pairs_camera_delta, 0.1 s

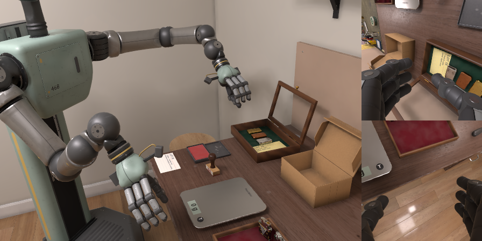R -54 212 760, 56 83 6, -12 15 -98, 105, tips 0 -62 145, 23 60 147, 0 60 147, -23 60 147. L 221 -73 1163, 39 87 -29, -14 37 92, 30, tips 0 24 145, 23 -23 146, 0 -23 147, -23 -23 146. Camera 640, -9 -90 -42

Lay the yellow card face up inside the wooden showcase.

done
